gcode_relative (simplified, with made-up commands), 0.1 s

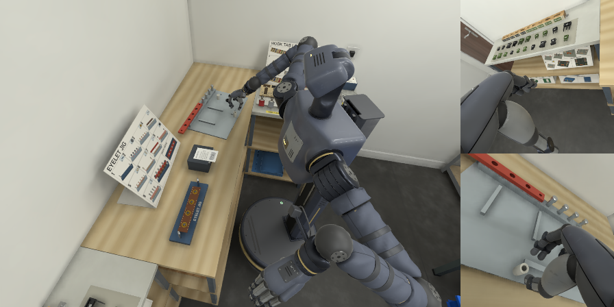R 219 -574 87, 0 0 -100, 78 -63 0, 32, tips 15 23 124, 23 70 125, 6 70 126, -10 40 66, -21 39 60. L 327 442 316, 0 0 -100, -97 -26 0, 96, tips 15 12 123, 21 -106 124, 4 -106 125, -13 -107 122, -28 -104 102. Base. Camera 475 560 990, -13 -64 -76, -98 17 2

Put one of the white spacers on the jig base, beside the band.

T1 G91 G1 X-0.2 Y-0.2 Z-8.2 A0.0 B0.0 C0.0 S31.9
